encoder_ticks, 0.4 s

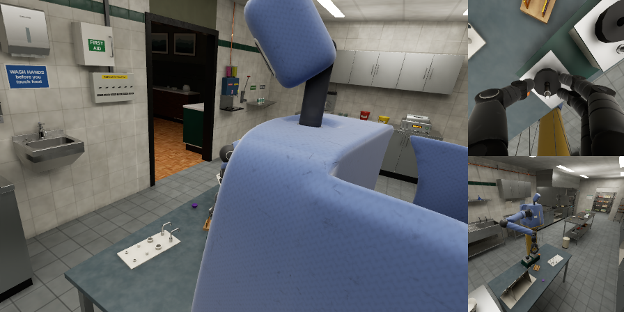R joints 93 64 -116 118 -68 -10 -91, 590 -417 171, 0 0 -100, -61 -79 0, 44, tips 0 -33 176, 15 33 177, -15 32 178. Torso joints 909. Base. Camera -133 421 921, 60 -72 -34, -75 -66 8
3103,2779,729,3392,1270,1933,1014,44,0,-33,176,15,33,177,-15,32,178,909,0,0,2048

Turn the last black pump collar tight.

3082,2785,758,3390,1257,1929,1536,29,0,-17,171,15,20,174,-15,19,174,908,0,0,2048
